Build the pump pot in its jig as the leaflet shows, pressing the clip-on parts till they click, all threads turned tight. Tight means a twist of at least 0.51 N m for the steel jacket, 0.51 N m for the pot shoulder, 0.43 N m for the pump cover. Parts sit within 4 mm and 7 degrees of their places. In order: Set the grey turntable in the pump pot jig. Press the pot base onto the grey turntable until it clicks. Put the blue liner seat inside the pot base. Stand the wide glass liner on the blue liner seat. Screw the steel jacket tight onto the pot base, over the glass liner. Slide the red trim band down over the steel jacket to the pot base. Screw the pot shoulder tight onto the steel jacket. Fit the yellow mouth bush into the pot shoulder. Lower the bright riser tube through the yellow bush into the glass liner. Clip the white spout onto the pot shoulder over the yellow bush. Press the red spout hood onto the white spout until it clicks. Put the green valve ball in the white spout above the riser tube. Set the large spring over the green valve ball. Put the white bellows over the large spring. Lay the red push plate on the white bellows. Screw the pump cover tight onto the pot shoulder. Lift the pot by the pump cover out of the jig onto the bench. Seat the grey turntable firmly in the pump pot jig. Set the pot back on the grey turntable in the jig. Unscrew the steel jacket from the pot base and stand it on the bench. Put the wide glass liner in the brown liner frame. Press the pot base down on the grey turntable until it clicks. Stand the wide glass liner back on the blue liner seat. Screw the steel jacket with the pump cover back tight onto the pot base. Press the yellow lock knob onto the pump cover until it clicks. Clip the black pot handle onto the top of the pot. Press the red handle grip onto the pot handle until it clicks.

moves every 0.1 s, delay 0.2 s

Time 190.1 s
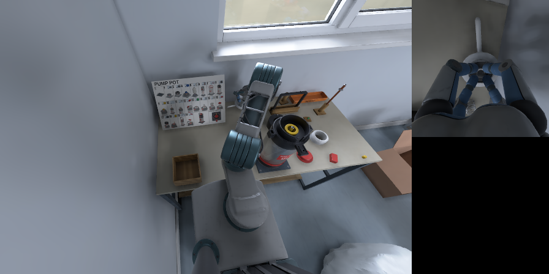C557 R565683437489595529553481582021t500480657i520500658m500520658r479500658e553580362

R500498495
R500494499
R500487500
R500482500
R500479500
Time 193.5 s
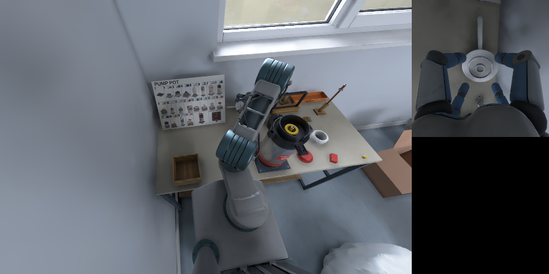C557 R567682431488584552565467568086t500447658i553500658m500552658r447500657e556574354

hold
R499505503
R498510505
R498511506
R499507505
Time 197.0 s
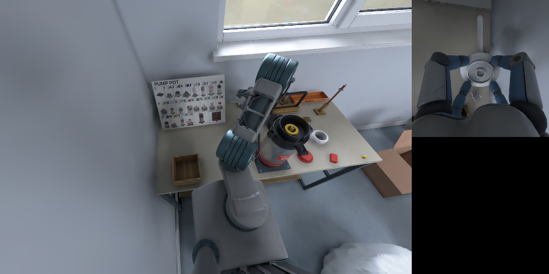C557 R567667430488585551564468570070t500456657i544500658m500545658r455500658e552565348

R506462481484500496500
R507465479482500496500
R508467477482500496500
R508469475482500496500
R508470474482500496500
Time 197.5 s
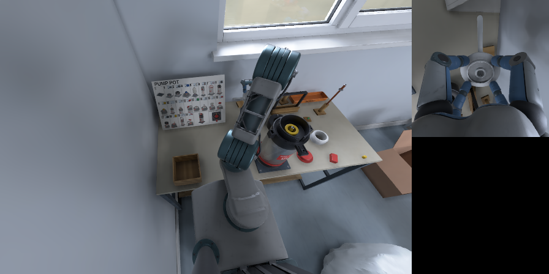C557 R570648418494597525563484576070t500456657i544500658m500545658r455500658e547557341

R509471472484500496500
R510472469486498496500
R510471464491490498500
R512470460497482499500
R514470457499473500500
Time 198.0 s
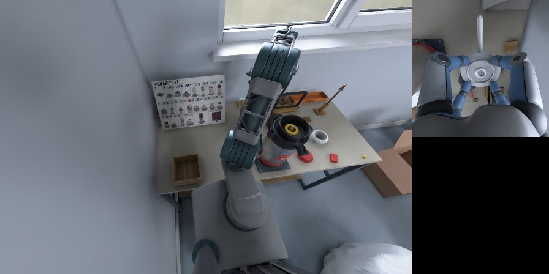C557 R575632401500600501557499582070t500456657i544500658m500545658r455500658e545554337

R513471457499466500500e492488469
R513473458499464500500
R512474457499464500500
R514475455499463500500
R515476455499463499500
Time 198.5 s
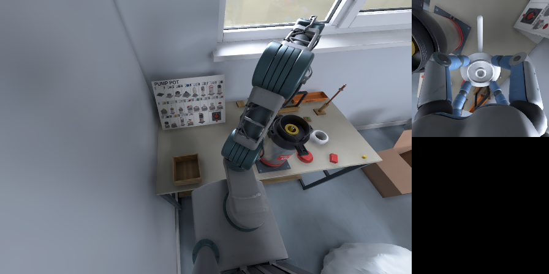C557 R582617379500600501502499600070t500456657i544500658m500545658r455500658e541547319

R514477455499464499500
R514478454498464500500
R515482453498464500500
R515488454499466500500
R512502460499474500500
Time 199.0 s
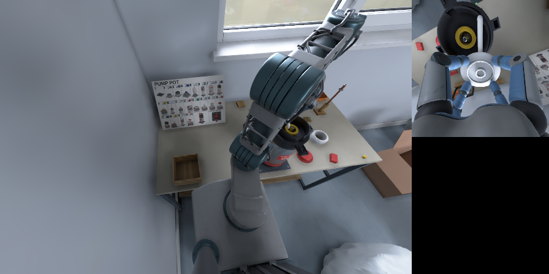C557 R589605354500600501439500579070t500456657i544500658m500545658r455500658e537546305

R509515470499484501500
R505521484499493500500
R502521495499498500500
R500513499
hold
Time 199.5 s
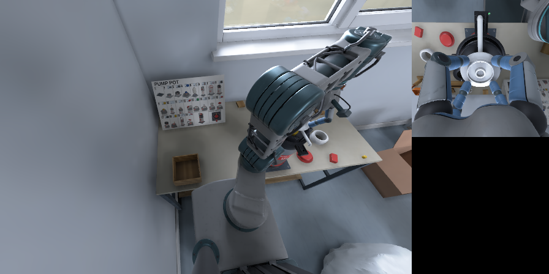C557 R593612341500600500420499559070t500456657i544500658m500545658r455500658e535548299

hold
hold
R499500500
R499500498500502500500
R499501498
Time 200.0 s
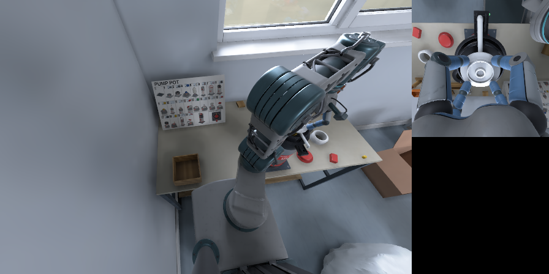C557 R593613341500600500420500559070t500456657i544500658m500545658r455500658e535548299

R500503499
R500505500
R500505500
R500504500
R500504500
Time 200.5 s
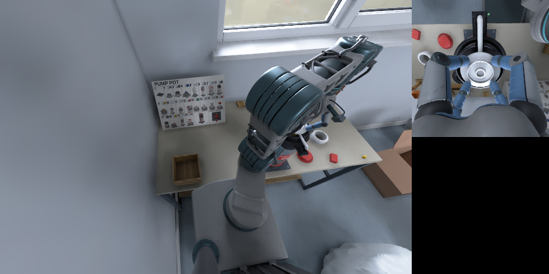C557 R593615341499600500421500561070t500456657i544500658m500545658r455500658e535548299

R500505500
R500505500
R500504500
R500504500
R500505499
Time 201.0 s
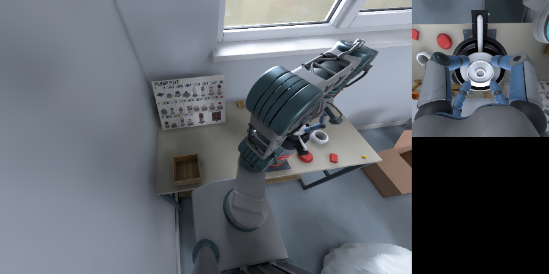C557 R593618341500600500421500561070t500456657i544500658m500545658r455500658e535548299

R500505499
R500500500
hold
hold
hold
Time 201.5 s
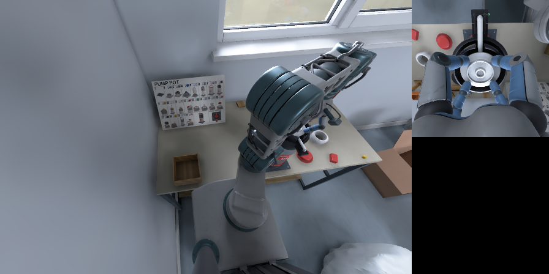C557 R593619341499600500421500561070t500456657i544500658m500545658r455500658e535548299

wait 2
R500502500
R500505500
R500507500
R500508500
R500510500
R500511500
hold
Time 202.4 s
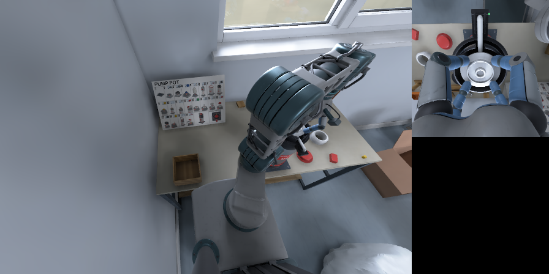C557 R593619341500600500421500561070t500456657i544500658m500545658r455500658e535548299

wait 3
R500507500
R500504500
R499502500
R499500500
hold
R500500500
